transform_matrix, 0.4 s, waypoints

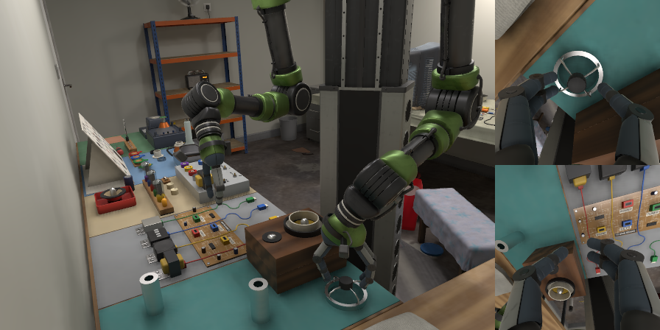R 359 -214 957, 0 0 -100, -61 -79 0, 28, tips 0 -23 145, 12 22 146, -12 22 147. L 328 106 812, -2 5 -100, 28 -96 -6, 60, tips 0 40 146, 12 -38 146, -12 -37 146. Base. Camera 961 326 1327, -76 -55 -35, -57 82 -7
right matrix: 0.789 -0.614 0.000 0.359 -0.614 -0.789 0.000 -0.214 0.000 0.000 -1.000 0.957; gripper: 0.028; thumb: 0.000 -0.023 0.145; index: 0.012 0.022 0.146; middle: -0.012 0.022 0.147
left matrix: 0.961 0.276 -0.016 0.328 0.276 -0.960 0.053 0.106 -0.001 -0.056 -0.998 0.812; gripper: 0.060; thumb: 0.000 0.040 0.146; index: 0.012 -0.038 0.146; middle: -0.012 -0.037 0.146
base: 0.000 0.000 0.000

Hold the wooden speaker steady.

left matrix: 0.961 0.276 -0.015 0.328 0.276 -0.960 0.053 0.106 0.000 -0.056 -0.998 0.807; gripper: 0.024; thumb: 0.000 0.019 0.146; index: 0.012 -0.019 0.147; middle: -0.012 -0.018 0.146
